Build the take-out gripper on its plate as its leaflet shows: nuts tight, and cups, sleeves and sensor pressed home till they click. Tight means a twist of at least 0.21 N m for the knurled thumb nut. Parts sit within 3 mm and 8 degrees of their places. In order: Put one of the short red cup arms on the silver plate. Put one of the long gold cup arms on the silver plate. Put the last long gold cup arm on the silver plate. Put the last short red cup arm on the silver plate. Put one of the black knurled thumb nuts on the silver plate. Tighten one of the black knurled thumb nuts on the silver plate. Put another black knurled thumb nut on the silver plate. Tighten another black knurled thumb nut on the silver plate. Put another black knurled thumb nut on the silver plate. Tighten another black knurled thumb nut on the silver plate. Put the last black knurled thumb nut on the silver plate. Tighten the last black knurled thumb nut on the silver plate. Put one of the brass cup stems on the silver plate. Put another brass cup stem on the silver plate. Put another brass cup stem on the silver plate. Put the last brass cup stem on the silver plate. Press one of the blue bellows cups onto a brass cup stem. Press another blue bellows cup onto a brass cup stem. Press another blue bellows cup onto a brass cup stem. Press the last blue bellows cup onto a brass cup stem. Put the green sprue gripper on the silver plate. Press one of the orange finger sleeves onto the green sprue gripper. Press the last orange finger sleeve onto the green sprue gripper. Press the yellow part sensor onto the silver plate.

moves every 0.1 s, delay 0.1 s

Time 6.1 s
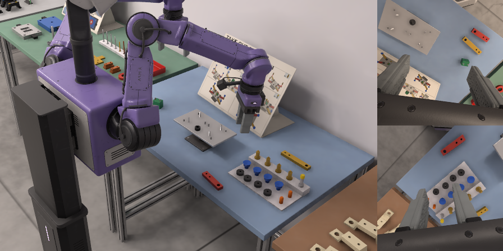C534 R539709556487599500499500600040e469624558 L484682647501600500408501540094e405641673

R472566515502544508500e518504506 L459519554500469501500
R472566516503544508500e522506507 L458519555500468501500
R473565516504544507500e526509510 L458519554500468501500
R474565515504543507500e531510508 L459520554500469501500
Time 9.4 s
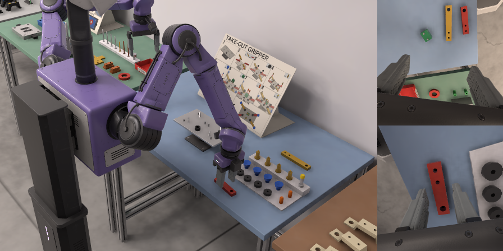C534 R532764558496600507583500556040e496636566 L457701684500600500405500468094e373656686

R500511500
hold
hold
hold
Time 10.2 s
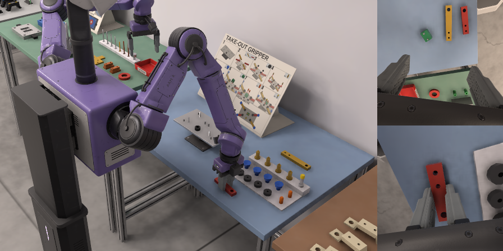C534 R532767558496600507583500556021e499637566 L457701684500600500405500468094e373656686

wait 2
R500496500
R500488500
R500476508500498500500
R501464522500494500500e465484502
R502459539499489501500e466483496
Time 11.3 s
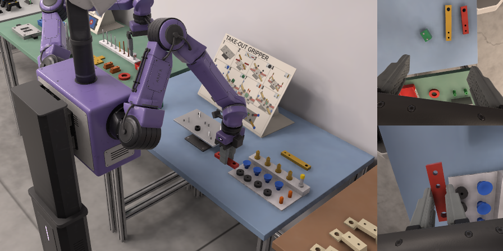C534 R535748579494600505570500572021e483630565 L457701684500600500405500468094e373656687

R506472566501482500500e507502499
R505478564501483500500e510507506
R505486560501483500500e517511508
R504499547500487500500e518514511
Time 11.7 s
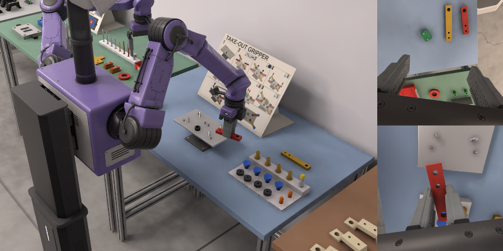C534 R537738603493600504551500586021e487632567 L457701684500600500405500468094e373656687

R503510529501492500500
R501515513
R500511504501499500500
R500506500
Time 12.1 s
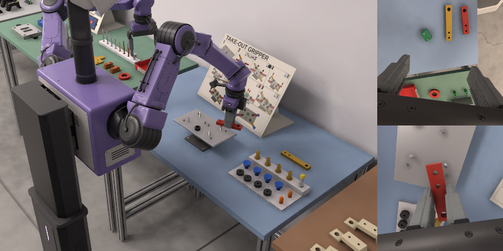C534 R539742614493600503543500591021e491636570 L457701684500600500405500468094e373656686

hold
hold
hold
hold
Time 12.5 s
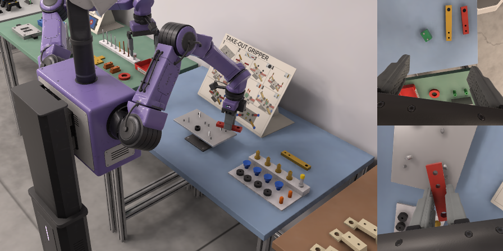C534 R539743614493600503542500591021e492636570 L457701684500600500405500468094e373656686

R500500502
R501500504
R502500506
R503500506
R503501506
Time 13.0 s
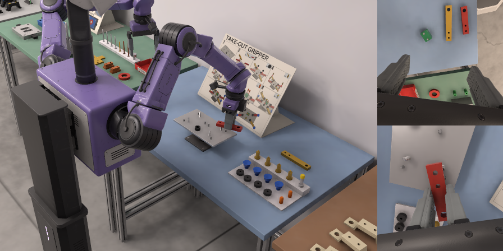C534 R539743615493600503543500591021e492637571 L457701684500600500405500468094e373656686

R503501506
R502502505
R501504502
R500505501
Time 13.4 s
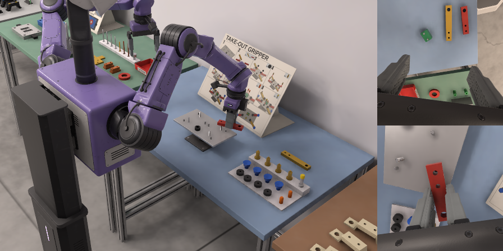C534 R540743617493600503542500591021e493638572 L457701684500600500405500468094e373656687

R500506500
R500506500
R500507500
R500507500
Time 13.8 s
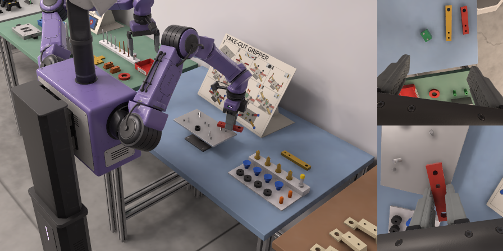C534 R540746617493600503542500591021e494639573 L457701684500600500405500468094e373656687

R500506500
R500506500
R500506500
R500507500
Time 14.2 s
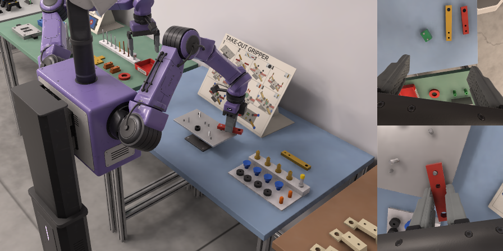C534 R540748617493600503542500591021e495640573 L457701684500600500405500468094e373656686

R500506500
R500504500
hold
hold
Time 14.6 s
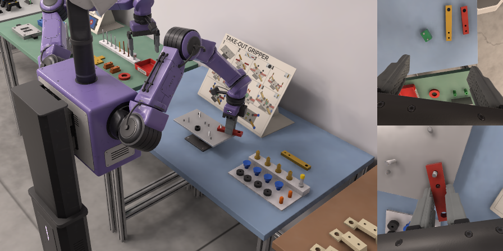C534 R540750617493600503542500591021e495641574 L457701684500600500405500468094e373656687

R500501500500500500519
hold
hold
hold
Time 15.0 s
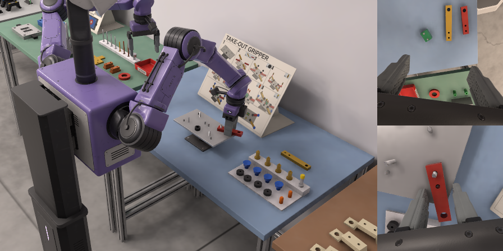C534 R540750617493600503542500591040e495641574 L457701684500600500405500468094e373656687

R500497500
R500489500
R508482498500502500500
R526480492499506499500
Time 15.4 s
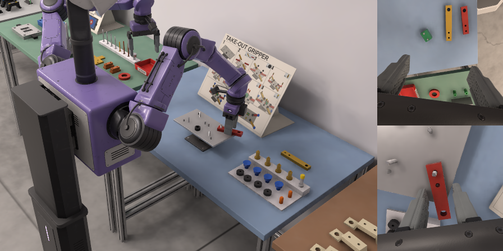C534 R541747617493600503543500590040e495640573 L457701684500600500405500468094e373656687

R546486485499510499500
R560498481499513498500
R567509479499514498500
R569515479498514497500
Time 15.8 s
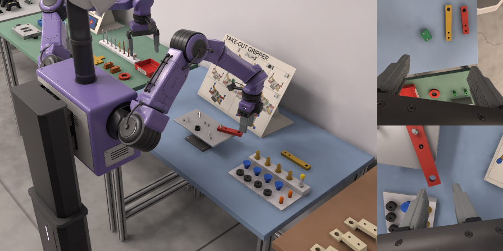C534 R561745611495600503556500583040e504645571 L457701684500600500405500468094e373656687

R569516478498515497500
R569516478498515497500
R566518479499514497500
R561524481499513497500
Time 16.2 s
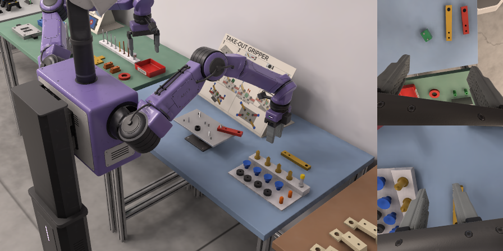C534 R586751602498600501570501571040e518660569 L457701684500600500405500468094e373656687

R548528485499510498500
R529524491499506498500
R511516496
R502507500
